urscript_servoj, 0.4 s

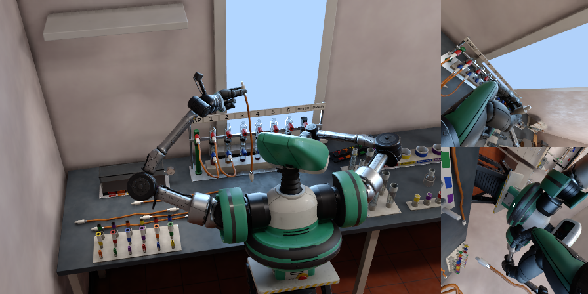R joints 117 53 -114 102 1 85 -9, 385 -47 243, -9 99 -14, -100 -9 0, 37, tips 15 21 124, 24 73 125, 6 73 125, -10 40 66, -22 39 59. L joints 140 69 -79 117 -68 52 -47, 455 90 560, 19 -98 4, -82 -14 56, 9, tips 13 -30 125, 25 -53 126, 6 -54 125, -10 -43 56, -22 -42 51. Torso joints 175. Base. Camera -1066 408 1520, 78 -12 -62, -17 -99 -2
servoj([2.0333, 0.9223, -1.9908, 1.7768, 0.0116, 1.4810, -0.1532]) # right
rq_move(157) # right
set_thumb([0.015, 0.021, 0.124]) # right
set_index([0.024, 0.073, 0.125]) # right
set_middle([0.006, 0.073, 0.125]) # right
set_ring([-0.010, 0.040, 0.066]) # right
set_little([-0.022, 0.039, 0.059]) # right
servoj([2.4458, 1.2123, -1.3845, 2.0428, -1.1894, 0.9030, -0.8159]) # left
rq_move(232) # left
set_thumb([0.013, -0.030, 0.125]) # left
set_index([0.025, -0.053, 0.126]) # left
set_middle([0.006, -0.054, 0.125]) # left
set_ring([-0.010, -0.043, 0.056]) # left
set_little([-0.022, -0.042, 0.051]) # left
set_torso([0.175])
set_base([0.000, 0.000, 0.0000])

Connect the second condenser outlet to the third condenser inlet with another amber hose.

set_thumb([0.015, 0.021, 0.125]) # right
set_index([0.024, 0.073, 0.126]) # right
set_ring([-0.010, 0.040, 0.065]) # right
set_little([-0.021, 0.039, 0.059]) # right
servoj([2.4472, 1.2107, -1.3842, 2.0419, -1.1911, 0.9043, -0.8118]) # left
rq_move(255) # left
set_thumb([0.018, -0.056, 0.116]) # left
set_index([0.021, -0.040, 0.121]) # left
set_middle([0.005, -0.044, 0.120]) # left
set_little([-0.021, -0.041, 0.052]) # left
set_base([0.000, 0.000, -0.0003])
